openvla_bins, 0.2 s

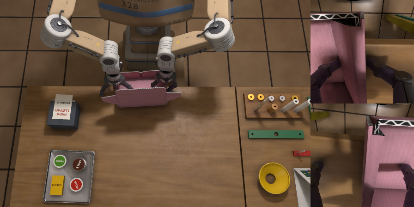R -178 -50 1366, -1 47 88, 100 -5 4, 126, tips 0 -75 146, 0 75 146. L 47 -64 1365, 0 47 88, 100 -5 2, 42, tips 0 15 146, 0 -44 146. Base. Camera 2103, 0 -31 -95

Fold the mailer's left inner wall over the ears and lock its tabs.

128 128 128 128 128 128 238 128 128 128 128 127 128 128 128 128 128 128 128 74 128 125 128 128 127 128 128 128 128
